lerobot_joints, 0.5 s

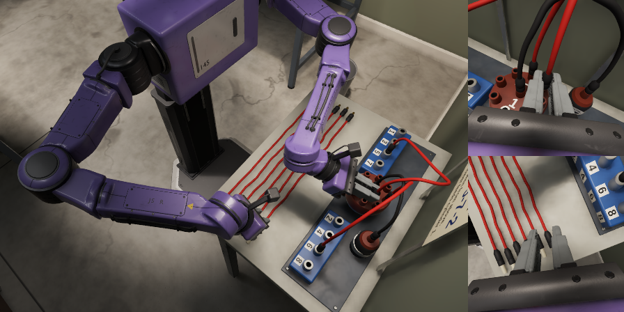R joints 92 71 79 108 89 73 -69, 491 -242 113, 9 46 -88, 98 -19 0, 21. L joints 83 -2 81 69 -13 110 67, 659 -23 156, 83 36 -42, 40 -92 0, 14. Torso joints 784. Base. Camera 645 -455 867, -37 34 -86, 73 69 -4
{"right_j1.pos": 91.9, "right_j2.pos": 71.5, "right_j3.pos": 79.4, "right_j4.pos": 108.2, "right_j5.pos": 88.6, "right_j6.pos": 72.6, "right_j7.pos": -69.2, "right_grip.pos": 22, "left_j1.pos": 82.8, "left_j2.pos": -2.3, "left_j3.pos": 81.0, "left_j4.pos": 68.6, "left_j5.pos": -13.4, "left_j6.pos": 109.6, "left_j7.pos": 66.5, "left_grip.pos": 15, "t1.pos": 784.0, "forward.pos": 0.0, "left.pos": 0.0, "turn_left.pos": 0.0}

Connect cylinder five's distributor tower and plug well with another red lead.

{"right_j1.pos": 91.4, "right_j2.pos": 71.3, "right_j3.pos": 78.6, "right_j4.pos": 107.1, "right_j5.pos": 88.2, "right_j6.pos": 72.8, "right_j7.pos": -71.3, "right_grip.pos": 22, "left_j1.pos": 81.2, "left_j2.pos": -2.3, "left_j3.pos": 82.0, "left_j4.pos": 64.9, "left_j5.pos": -13.0, "left_j6.pos": 104.6, "left_j7.pos": 67.3, "left_grip.pos": 0, "t1.pos": 784.0, "forward.pos": 0.0, "left.pos": 0.0, "turn_left.pos": 0.0}
